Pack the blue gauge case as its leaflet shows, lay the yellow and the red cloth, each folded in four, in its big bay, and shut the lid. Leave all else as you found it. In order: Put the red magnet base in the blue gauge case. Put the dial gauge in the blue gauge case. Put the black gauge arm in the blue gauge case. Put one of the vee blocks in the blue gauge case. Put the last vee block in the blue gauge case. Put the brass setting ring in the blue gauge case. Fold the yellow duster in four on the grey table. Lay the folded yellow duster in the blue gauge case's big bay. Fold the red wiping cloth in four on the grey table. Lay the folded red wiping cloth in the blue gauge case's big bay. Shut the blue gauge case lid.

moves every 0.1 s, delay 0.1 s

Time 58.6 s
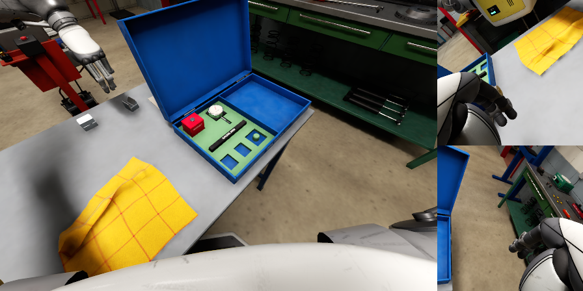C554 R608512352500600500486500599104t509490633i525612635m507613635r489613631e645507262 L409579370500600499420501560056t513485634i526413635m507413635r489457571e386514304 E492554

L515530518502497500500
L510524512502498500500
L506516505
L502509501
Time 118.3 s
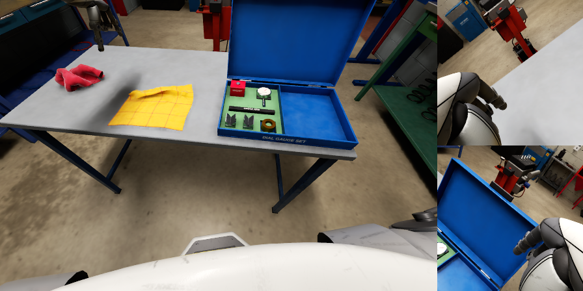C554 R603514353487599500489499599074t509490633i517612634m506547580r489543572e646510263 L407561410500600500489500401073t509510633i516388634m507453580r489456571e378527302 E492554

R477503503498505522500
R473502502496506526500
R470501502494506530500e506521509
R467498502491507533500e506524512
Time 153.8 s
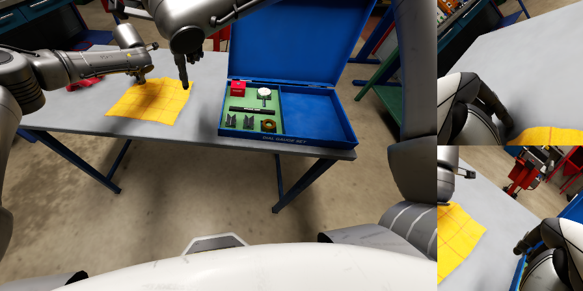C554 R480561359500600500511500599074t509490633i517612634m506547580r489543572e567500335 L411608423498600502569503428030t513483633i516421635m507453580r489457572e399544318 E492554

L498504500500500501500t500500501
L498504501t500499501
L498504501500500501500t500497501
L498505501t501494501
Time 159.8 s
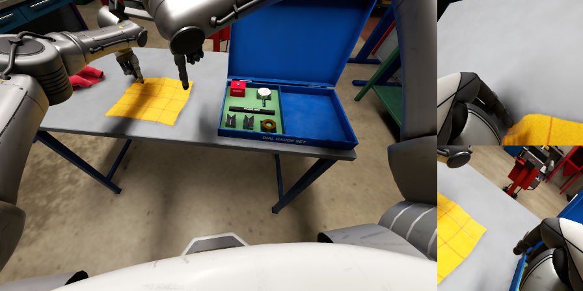C554 R480561359500600500511500599074t509490633i517612634m506547580r489543572e567500335 L411607422520596479566472430023t514477634i516423635m507453580r489457572e412542324 E492554

L499506504i500498501
L499506503i500495502
Li499491502
Li499488502
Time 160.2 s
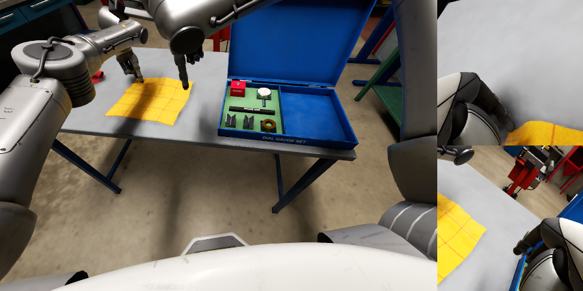C554 R480561359500600500511500599074t509490633i517612634m506547580r489543572e567500335 L410607424520596479566471431020t514477634i517430634m507453580r489457572e422545327 E492554

Li499486502
Li499484502
Li499483502
Li499481502
Li499481502
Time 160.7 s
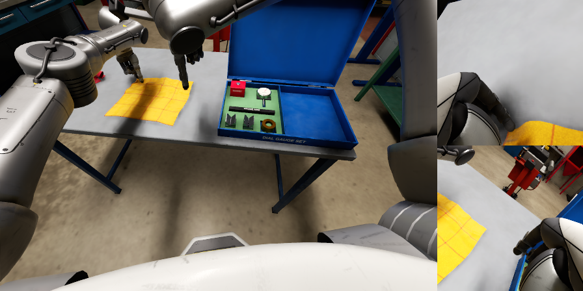C554 R480561359500600500511500599074t509490633i517612634m506547580r489543572e567500335 L410607424520596479566471431020t514477634i517429634m507453581r489457572e423546327 E492554

Li499480502
Li498479502
Li498478502
Li498477502
Li498477501
Li498477501
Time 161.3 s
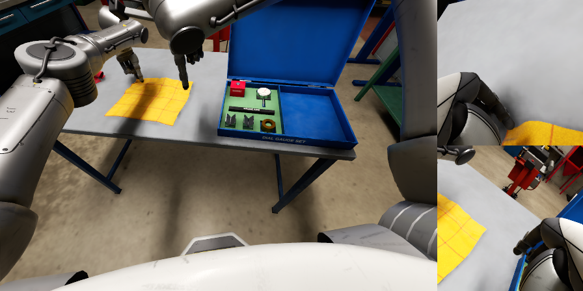C554 R480561359500600500511500599074t509490633i517612634m506547580r489543572e567500335 L410607424520596479566471430022t514477634i517425635m507453581r489457572e422546327 E492554

hold
Li498476500
hold
Li498476500
Li498476500
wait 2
L499508496
hold
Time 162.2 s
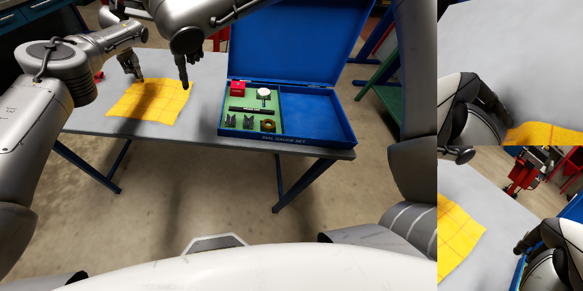C554 R480561359500600500511500599074t509490633i517612634m506547580r489543572e567500335 L410606425520596479566472430024t514477634i516422635m507453581r489457572e422546327 E492554

Li498477500
hold
Li498477500
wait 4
Li498476500
hold
L499508496501500498500
L498509495505499496500
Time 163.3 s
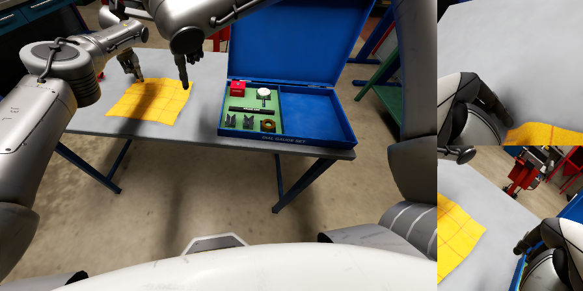C554 R480561359500600500511500599074t509490633i517612634m506547580r489543572e567500335 L410606425520596479566472430024t514477634i516421636m507453581r489457572e424546328 E492554

L496509494510498494500i499478499
L495510494515498492500e442494475
L496510495517498490500i499481499e450499475
L497510497513498491500i499485499e469504483
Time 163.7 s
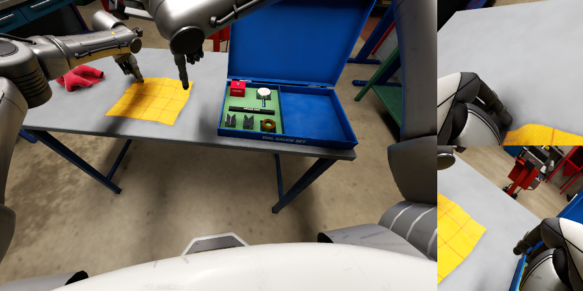C554 R480561359500600500511500599074t509490633i517612634m506547580r489543572e567500335 L410606425525597496566480427028t514477634i516415636m507453581r489457572e400540319 E492554

L497509502507499494500i499488500e489509494
L497508506i499491500
L497508507i499493500
L497508507i499495501
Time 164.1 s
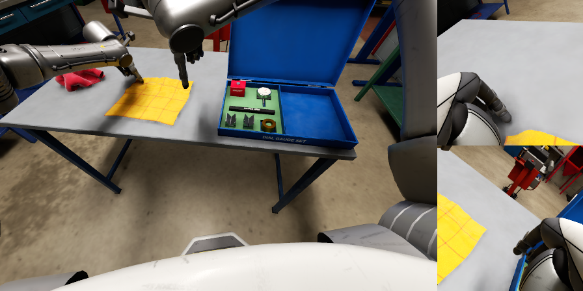C554 R480561360500600500511500599074t509490633i517612634m506547580r489543572e567500335 L409607426532594510565485426029t514477634i515413636m507453581r489457572e392541314 E492554

L498506506i500494501
L499502505i500494501
L499496503
L500488501i500495500
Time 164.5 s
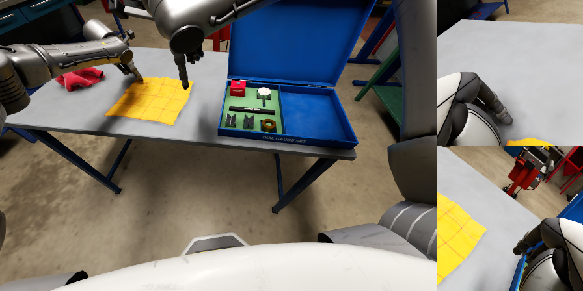C554 R480561359500600500511500599074t509490633i517612634m506547580r489543572e567500335 L407606429533594509565485426027t514477634i516416636m507453581r489457572e395542316 E492554

L500482499i500501500
L501482498i501508499
L501488498i501509499
hold
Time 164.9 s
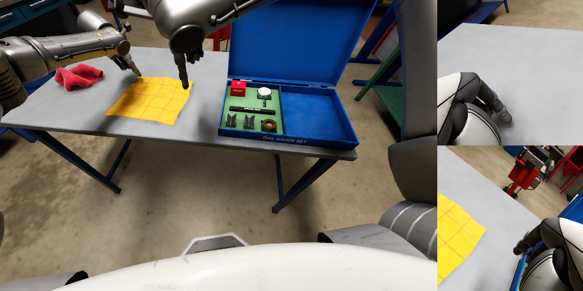C554 R480561359500600500511500599074t509490633i517612634m506547580r489543572e567499334 L407601429534594509565484426027t514477634i516415636m507453581r489457572e395539315 E492554

hold
L501499499
hold
hold
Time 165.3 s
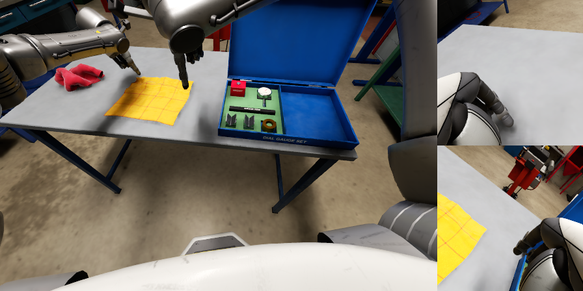C554 R480561359500600500511500599074t509490633i517612634m506547580r489543572e567499334 L407600429534594509565483426025t514477634i517421635m507453581r489457572e395539315 E492554

hold
L501499498
L502499498
hold
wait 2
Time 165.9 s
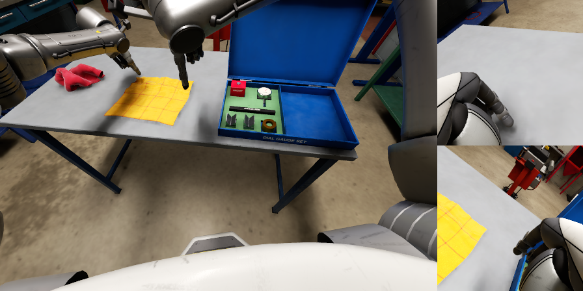C554 R480561359500600500511500599074t509490633i517612634m506547580r489543572e567499334 L408600429534594509565484426025t514477634i517421635m507453581r489457572e395539315 E492554

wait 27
Rt501502501i500498501 L501498498t500502500
R500500500t501506501i500491502 L501495498t500498500i499503500
R499502502500501500500t502509500i500487501 L501491498t500497500i500504500m500500499r500500499
R497507506t502509500i500487500 L501486498t501487498i501512498m500500497r500500497
R494513512500501500500i500490500 L501483497500502501500t500499500i500501500m499500500r499500500
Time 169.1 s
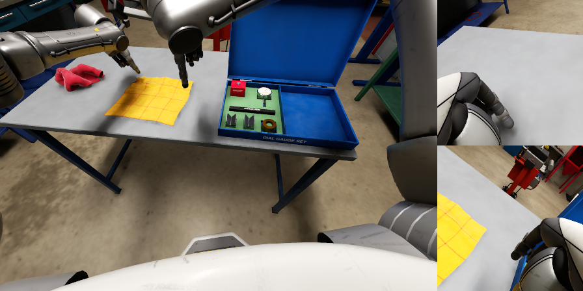C554 R480562360500600500512500599061t510496634i517600636m506547580r489543572e567500335 L408598428534594509565484426021t514475634i516424635m507453580r489457571e395538315 E492554

R490521520500501500500i500491500 L500482493500506503500m500500501r500500501
R486527526500502500500t501503499i500490500 L500484488500511504500i499495501e493489496
R484531529500503500500t501506500i500489500 L499489483499516506500
R483533531t502509500i500489500 L498495478499520508500
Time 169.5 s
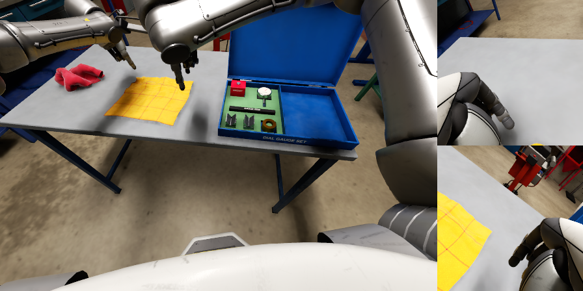C554 R474572369501600499514501599048t511503634i517587635m506547580r489543572e561507338 L407591425530595505557486419020t514475634i516424635m507453580r489457571e392533313 E492554

R482534532501502501500t502510500i500495500e476526508 L498499475500523509500
R483534531501503501500t502511500i500495500 L498501474501525509500
R485532527t502510500 L498501473501525509500
R488531523502501501500t501509500 L499502473502525508500
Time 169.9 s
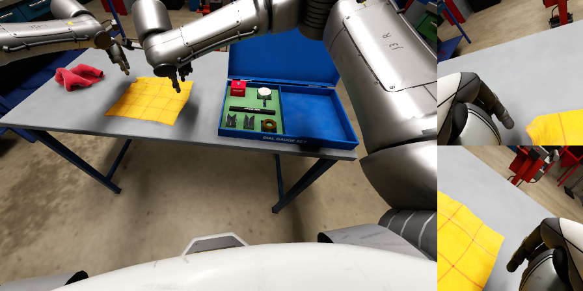C554 R467587383501600498518501598031t513516634i517579636m506547580r489543572e551517341 L405591414516599498527493404021t514475634i516424635m507453580r489457571e382530305 E492554

R493527516502501501500t500498500i500498500 L500503474503524508500
R496522509501501501500t500506499i501489498m500500499r500500498 L499504475503523507500e484499483
R499517504t500501500i499499500m500500501r501500500 L499507479502519506500
R500511501t501504500m500500501 L499510484502514504500
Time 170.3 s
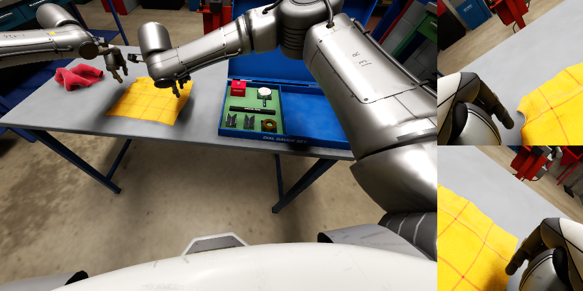C554 R463598390501600499519501598021t514522634i517572635m507547579r489543571e544527343 L404593404503600499493499400021t514475634i516424635m507453580r489457571e373529296 E492554

R501505499t500505500i500498500m501500500r500501500 L500514489501509502500
R501501499t501502500i500502500m500500499r499500500 L500513494501504501500
Rm499500500 L501510497
Rm500500501 L501506499
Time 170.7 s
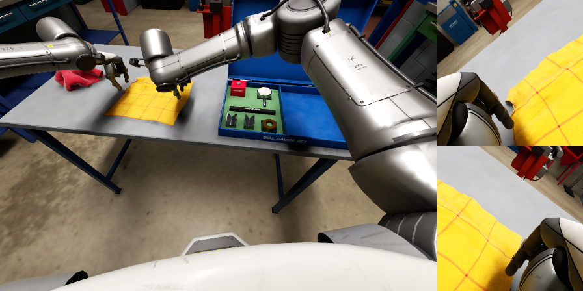C554 R463601390500600500519500598020t514525634i517576635m507547580r489543571e544529343 L403600400500600500482500402021t514475634i516424635m507453580r489457571e370532292 E492554

L502502499
R501499499r501500500
L501499499
hold
hold
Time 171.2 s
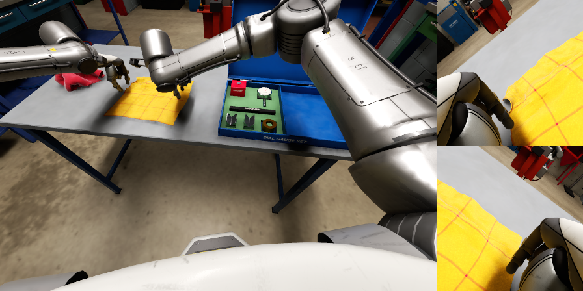C554 R463601390500600500519500598021t514525634i517577635m507547581r490543571e544529343 L404601401500600500482500402021t514475634i516424635m507453580r489457571e370532293 E492554

hold
R501502499 L501502499500501500500
R501506499 L501506499
R501510499 L501511500
R501512499e497506500 L502513500499500500500
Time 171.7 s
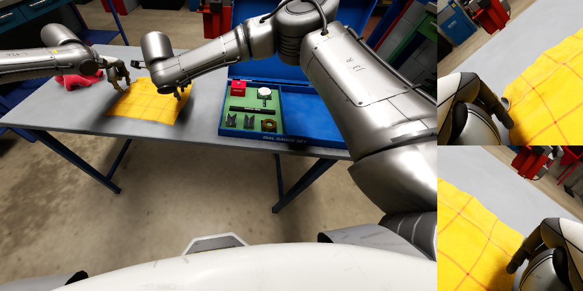C554 R463603390500600500519500598021t514525634i517577635m507547581r490543571e544530343 L403603401500600500481500402021t514475634i516424635m507453580r489457571e370533293 E492554

R501512499 L502511499
R501509499 L501508499
R501506498 L501505499
R501503499 L501503499
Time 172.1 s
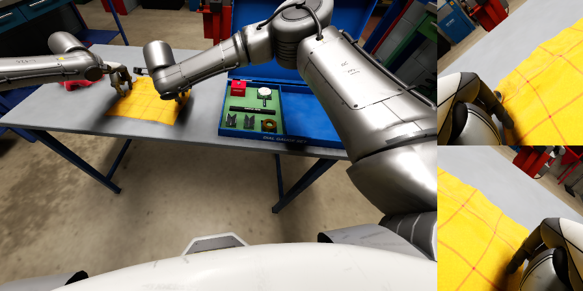C554 R463608390500600500519500598021t514525634i517577635m507547581r490543571e543532343 L404607401500600499481499402021t514475634i516424635m507453580r489457571e370536294 E492554

R502502499 Li500499500
hold
Rt500500501
Ri500499500
Rt500505499i500495499m500500498r500500499 L501502498i500499500
Rt500506499i500493499m500500496r500500497 L501503499
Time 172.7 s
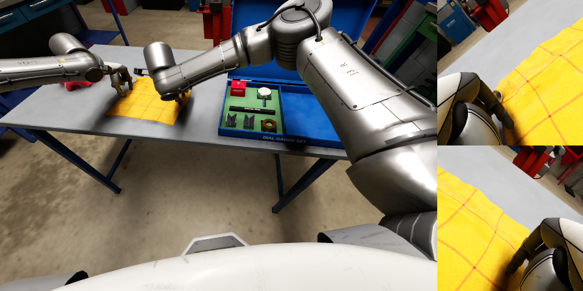C554 R463608390500600500519500598020t514526634i517577635m507547581r490543571e543533344 L404608401500600500481500402021t514475634i516424635m507453580r489457571e370537295 E492554

Rt500504499i500496499 L501503499t500500501
R501502500t500501500i500499500m500500496r500500497 Li500499501
Rr500501498 L501504499t500497500i500502500
Ri500501501m500500499 Lt501493499i501507499m500500497r500500497
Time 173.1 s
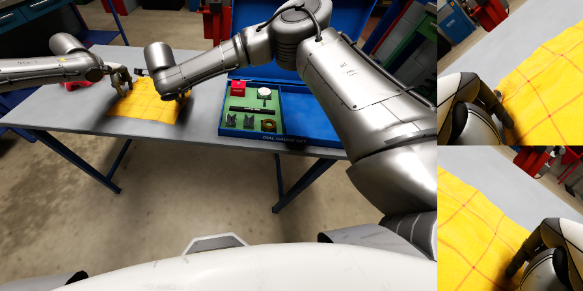C554 R463608390500600500519500598015t515529633i517572634m507547575r490543567e543533344 L403608401500600500481500402020t514475634i516424635m507453580r489457571e370537295 E492554

Rt500499501m500500501 Lt501494499i501506499
Rm500500502r500500501 Lt500497500i500503500m500500496r500500497
Rr500500502 Lt500499500m500500497r500499498
Rt500501500m499500502 Li500499500m500500499
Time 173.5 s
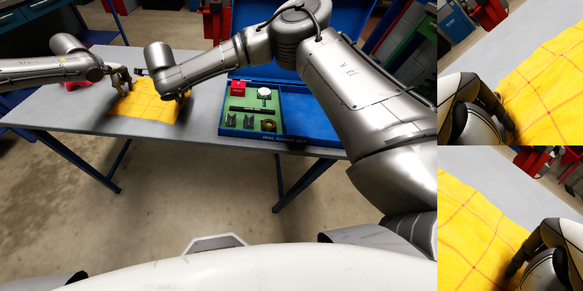C554 R463608390500600500519500598015t515529634i517572635m507547576r490544567e543533344 L404608401500600500481500402014t515471634i517429635m507453576r489456568e370537295 E492554

hold
Rt500503499i500497499r500499501 Lt500497500i500502500m500500502r500500501
Rt501514497i501487497m500500499r499500500 Lt501486497i501513497m500500501
Rt502526491i503475491m500500497r500500497 Lt502474491i503525491m500500498r500500498
Rt503532487i505470487m500500497 Lt503468486i505530486m500500497
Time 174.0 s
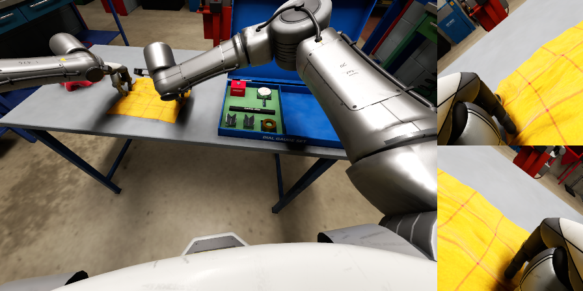C554 R463608390500600500519500598002t516537632i517564633m507547577r489544569e543533344 L404608401500600499481499402001t517463632i518437633m507453576r489456568e370537295 E492554

Rt502524489i504478489m500500497r500500497 Lt502476489i504521490m500500497r500500497
Rt502523490m500500497r500500497 L501500498t502477489m500500497r500499497
R502498499t502524489i504478489m500500497 L501498498t502476489i504522489m500500497
R501493499t502524489i504476488m500500497r500501497 L501494499t502475489i504523489m500500497r500499497
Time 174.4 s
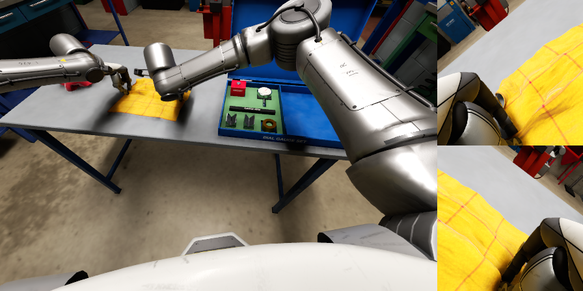C554 R463608390500600500519500598000t518544631i519558632m507547573r489544564e543533344 L404608401500600499481499402000t518457631i518442632m507453572r489455563e370537294 E492554

R501487499t502525489m500500497 L501488499t502474488m500500497
R501479499t502526488i505476488m500501497r500501498 L501479498t503474488i505524488m500499498r499499498
R501475499t503526487i505475487r500501498 L501474498t503473487i505525487m500499498
R501477499t503528486i505474486m500501499 L502476499t503472487
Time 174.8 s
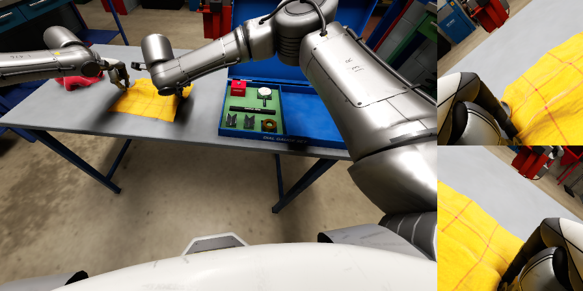C554 R463602390500600500519500598000t518543632i518557632m507548569r489545561e544531343 L404602401500600499481499402000t517457632i518442632m507452569r489454561e370535293 E492554

R501483499t503528486m500501499r500501499 L502483499t503472487i505526487
R501491499t503529486i505474486 L501491499t503472486
Rt503529486 Lt503471486i505527486
Rt504530486i505474486 Lt503470486
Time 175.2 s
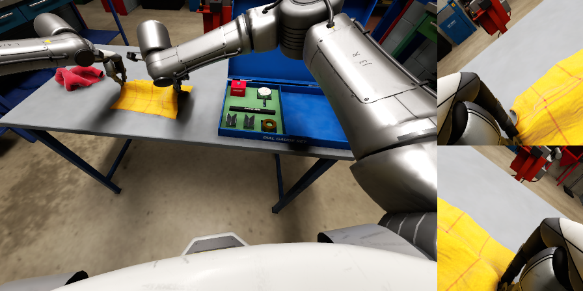C554 R463596390500600500519500598000t517542632i519556632m507549568r489546560e544527343 L404597401500600499481499402000t517458632i518443633m507452568r488453560e370531293 E492554

Rt503530485 Lt503470485i505527485
Rt503531485i505474486 Lt503470485i505528485
Rt503531485 Lt503470485
Rt503531485 L501499500t503470485
Rt504532484i506473485 Lt504469485
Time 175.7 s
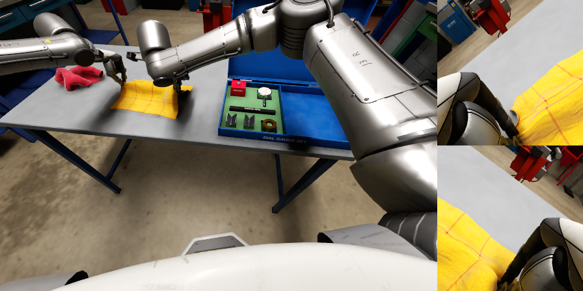C554 R463596390500600500519500598000t517542633i518556633m507549567r489546560e544527343 L404597401500600499481499402000t517457632i518442633m507452568r488453560e370531293 E492554

Rt504532484 Lt504469485i506529484
Rt504532484 Lt504469485
Rt504532484 Lt504469484
Rt504533484i506473485 Lt504468484
Rt504533484 Lt504468484
R502496500t504533484 L502496500t504468484
R502490502t504533483i506472484e497495499 L502490501t504468484
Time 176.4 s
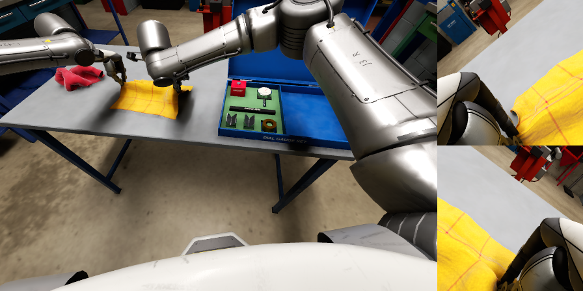C554 R463596390500600500519500598000t517542633i518555633m507549567r489546560e544527343 L404597401500600499481499402000t517457633i518443634m507452568r488453560e370531293 E492554

R502480504t504534483e498490498 L502479504t504468484
R503468507t504534483e499485497 L503468506t504468484
R504460509t504534484e499482496 L504459509t504468484
R503455510t504534483e497481495 L504455510t504468484
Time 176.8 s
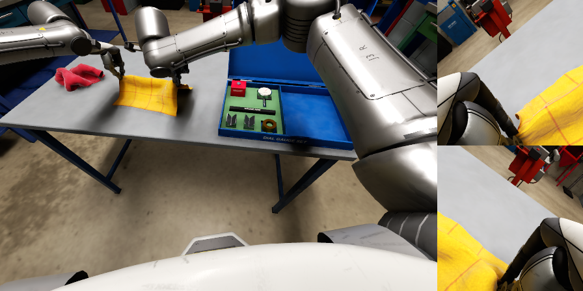C554 R464589392500600500519500598000t517542633i518555634m507549567r489546560e545522342 L404589403500600499481500402000t517457633i518442634m507452568r488453560e372528294 E492554

R503457509t504534483e496481494 L502456509t504468484
R502461507t504534483i506471483 L502460506t504468484
R501473499t504534483 L501472498t504468484
R499490488t504534483 L499490488t504468484
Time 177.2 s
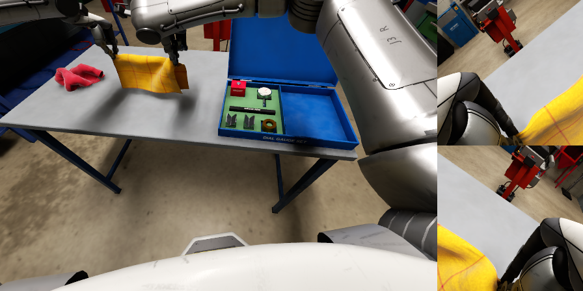C554 R464571396500600500519500598000t517542634i518556634m507549567r489546560e544513339 L405571407500600499481499402000t517457633i518442634m507452568r488453560e376521297 E492554

R497507479t504534483 L497507479t504468484e488499486
R496521474t504534483 L495521474t504468484e484503482
R495529472t504534483 L495528472t504468484
R495532473t504534483 L496532473t504468484
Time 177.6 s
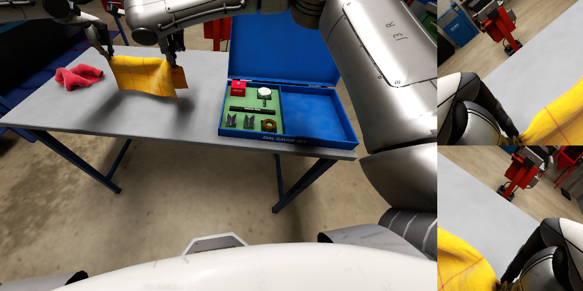C554 R463572389500600500519500598000t517542634i518556634m507549567r489546560e545513339 L403573400500600500481500402000t517457633i518442634m507452568r488453560e371520290 E492554

R496533473t504534483 L496533473t504468484
R497532472t504534483 L496532472t504468484
R496530471t504534483e492513502 L496530471t504468484
R495529470t504534483 L495528470t504468484
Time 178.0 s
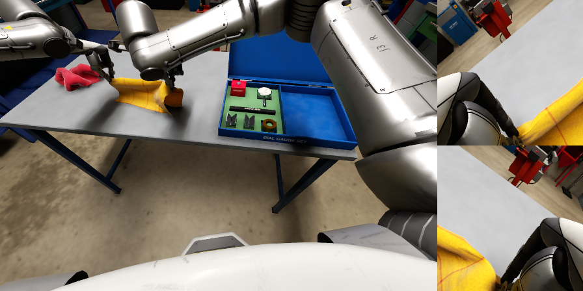C554 R461587377500600500519500598000t517542634i518556634m507549567r489546560e544519341 L401587388500600500481500402000t517457633i518442634m507452568r488453560e363525281 E492554

R495526471t504534483 L495526470t504468484
R496523472t504534483 L496524472t504468484
R496521473t504534483 L496521473t504468484
R497517475t504534483 L496517475t504468484e493503485
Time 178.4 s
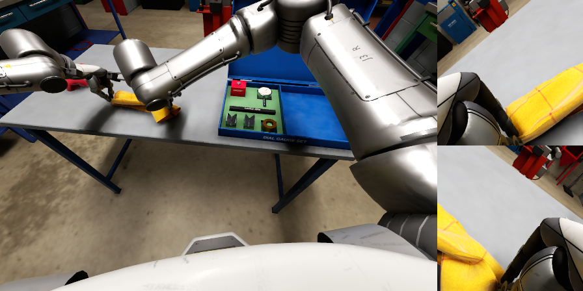C554 R458598365500600500519500598000t517542634i518556634m507549567r489546560e541524342 L399599376500600500481500402000t517457633i518442634m507452568r488453560e358529272 E492554

R497513479t504534483 L497512479t504468484i506530484
R499509486t504534483 L499508486t504468484
R500505492t504534483 L500504492t504468484
Rt504534483 Lt504467484i506530483
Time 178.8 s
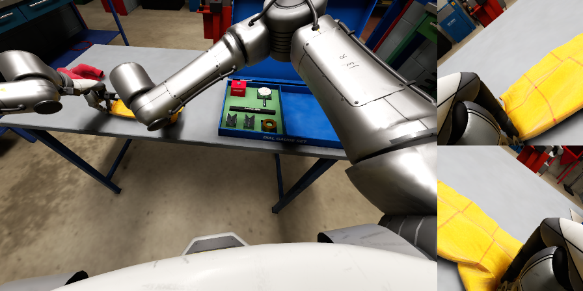C554 R457605357500600500519500598000t517542634i518556634m507549567r489546560e537528342 L397605367500600500481500402000t517457633i518443634m507452568r488453560e355530266 E492554

Rt504534483 L501499499t504467484
Rt504534483 Lt504467483
Rt504534483 Lt504467483
Rt503530485i505474486m500500501r500500501 Lt503471486i505527486m500500501r500500501
Rt501513494i502490495m500498504r500498505 Lt501488494i502511494m499501505r501502504
Rt498493500i498510501m500498507r500497507 Lt498508500i499491500m499501510r501503507
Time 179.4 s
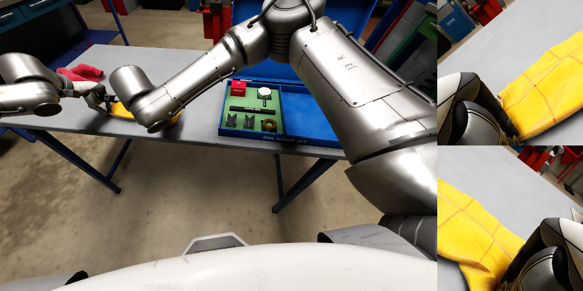C554 R457605356500600500519500598000t517542634i518556634m507549568r489546560e537528342 L397605367500600499481499402000t517457633i518443634m507452568r488453561e355530265 E492554

Rt498486501i498518502m500499510r500499506 Lt497515501i498484501m500500507r500501506
Rt497484501i497519502m500500508r500499506 L501499499t497517501i498482502m500500503r500501506
Rt499490501i499510501 Lt499509501i499490501m500500502r500501505
Rt500497500i500502500 Li500498500m500500502
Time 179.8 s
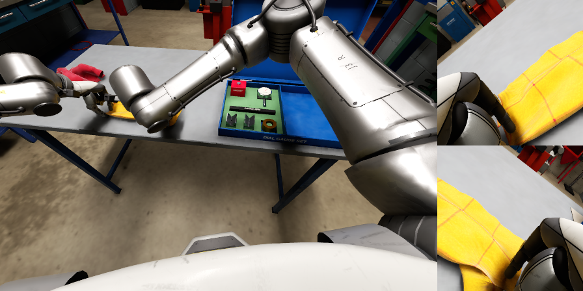C554 R457605356500600500519500598013t515530634i517572635m507547578r489544568e537528342 L397605367500600499481499402014t515470634i516428635m507453577r489456568e355530265 E492554

Ri500499500m500500501r500500501 Lm500500502r500500501
Rt500501500 Lm500500502
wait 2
Rt501504500i500496500 Lt501496500i500502500
Rt501506500i500494500 Lt501495500i500503500
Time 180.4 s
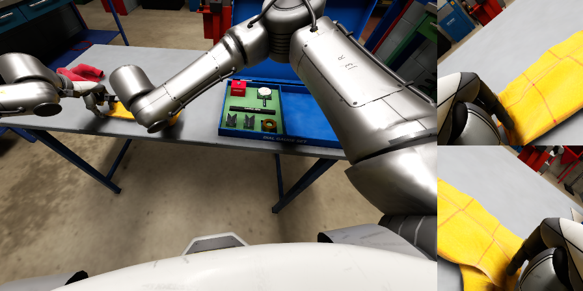C554 R457605356500600500519500598017t515528634i516574636m507547580r489543571e537528342 L397605367500600499481499402017t515473634i517425635m507453580r489457571e355530265 E492554

R501500499i500494500 L501499499t501495500i500503500
Rt501505500i501494500 Lt501496500i500504500
Rt501504500i501494500 Lt501496500
Rt501504500i501494500 Lt501496500i500504500
